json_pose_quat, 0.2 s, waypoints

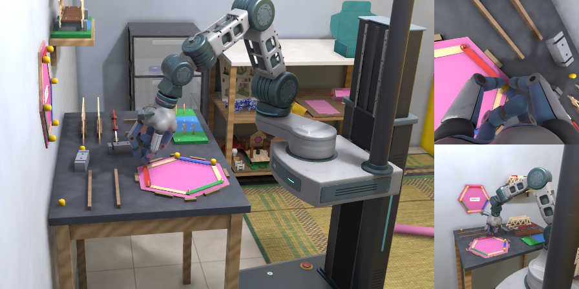R 565 -64 826, 32 -8 -94, -12 -99 4, 12, tips 0 -19 157, 20 0 157, 0 12 157, 24 0 98. Camera 903 1321 1442, -34 -86 -38, -93 35 4
{"arm": {"position": [0.565, -0.064, 0.826], "rotation": [0.030, 0.984, -0.056, 0.166], "gripper": 0.012, "thumb": [0.000, -0.019, 0.157], "index": [0.020, 0.000, 0.157], "middle": [0.000, 0.012, 0.157], "ring": [0.024, 0.000, 0.098]}}

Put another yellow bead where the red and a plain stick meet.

{"arm": {"position": [0.565, -0.065, 0.824], "gripper": 0.000, "thumb": [0.000, -0.017, 0.158], "index": [0.018, 0.000, 0.157], "middle": [0.000, 0.010, 0.156], "ring": [0.023, 0.000, 0.098]}}
